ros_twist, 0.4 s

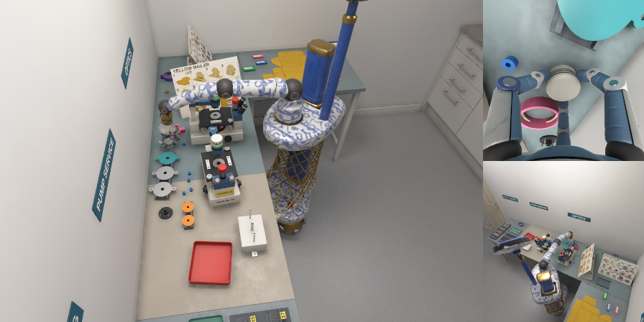R 545 -459 830, 8 -7 -99, 60 -79 10, 47, tips 0 -32 146, 26 15 146, -28 16 146. Base. Camera 1202 698 2093, -49 -45 -75, -67 74 0

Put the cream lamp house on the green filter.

twist: {linear: {x: -0.001, y: 0.001, z: 0.015}, angular: {x: 0.00, y: 0.00, z: 0.00}}
gripper: {position: 0.031}
thumb: {thumb_x: 0.000, thumb_y: 0.009, thumb_z: -0.003}
index: {index_x: -0.013, index_y: -0.007, index_z: -0.005}
middle: {middle_x: 0.010, middle_y: -0.005, middle_z: -0.004}
cmd_vel: {linear: {x: 0.000, y: 0.000}, angular: {z: 0.000}}
